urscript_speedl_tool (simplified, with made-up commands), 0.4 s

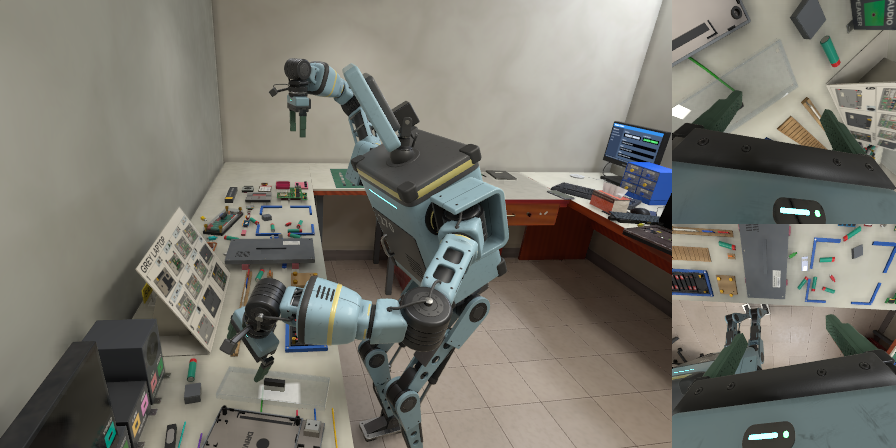R -129 262 1471, 0 100 0, -37 0 93, 110. L -185 645 734, -31 91 29, -63 -42 65, 110. Base. Camera 1530, 1 39 92, 100 -4 0

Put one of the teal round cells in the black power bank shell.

right: speedl(in_tool([0.000, 0.000, 0.000, 0.00, 0.00, 0.00]), a=5)
right: rq_move(0)
left: speedl(in_tool([-0.013, 0.053, -0.024, 0.53, -0.18, 0.72]), a=5)
left: rq_move(0)
set_base([0.000, 0.000, 0.000])
